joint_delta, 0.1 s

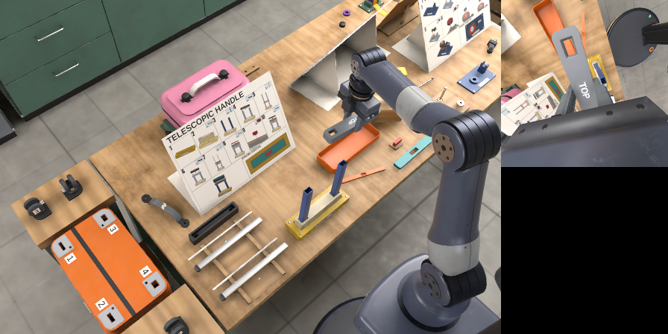R joints 18 30 72 0 78 78, 515 -145 1151, 0 0 -100, -99 11 0, 35. Torso joints 587. Base. Camera 58 598 2189, 42 -35 -84, -64 -77 0

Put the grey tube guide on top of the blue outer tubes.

R500500500500500500465 B480530499
